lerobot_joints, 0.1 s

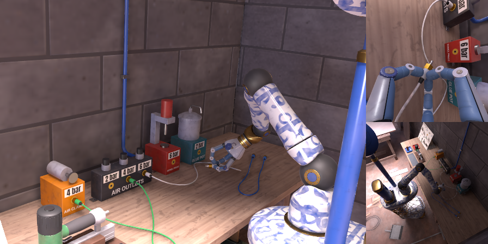R joints 0 44 -48 114 -88 -71 103, 540 -153 75, 58 41 -70, 78 -51 35, 9, tips 0 -16 133, 6 3 128, -11 10 132. Torso joints 534. Base. Camera -313 1124 693, 60 -75 -28, -77 -64 6
{"j1.pos": -0.1, "j2.pos": 44.2, "j3.pos": -47.6, "j4.pos": 114.2, "j5.pos": -87.5, "j6.pos": -70.9, "j7.pos": 103.0, "grip.pos": 6, "thumb_x.pos": 0.0, "thumb_y.pos": -16.0, "thumb_z.pos": 133.3, "index_x.pos": 6.2, "index_y.pos": 3.2, "index_z.pos": 128.5, "middle_x.pos": -10.5, "middle_y.pos": 9.6, "middle_z.pos": 132.1, "t1.pos": 534.2, "forward.pos": 0.0, "left.pos": 0.0, "turn_left.pos": 0.0}

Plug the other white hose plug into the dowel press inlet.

{"j1.pos": -4.0, "j2.pos": 41.4, "j3.pos": -47.1, "j4.pos": 120.1, "j5.pos": -79.0, "j6.pos": -64.1, "j7.pos": 104.1, "grip.pos": 0, "thumb_x.pos": 0.0, "thumb_y.pos": -8.2, "thumb_z.pos": 127.9, "index_x.pos": 4.9, "index_y.pos": 2.4, "index_z.pos": 129.0, "middle_x.pos": -3.9, "middle_y.pos": -0.4, "middle_z.pos": 124.3, "t1.pos": 534.2, "forward.pos": 0.1, "left.pos": 0.0, "turn_left.pos": 0.0}
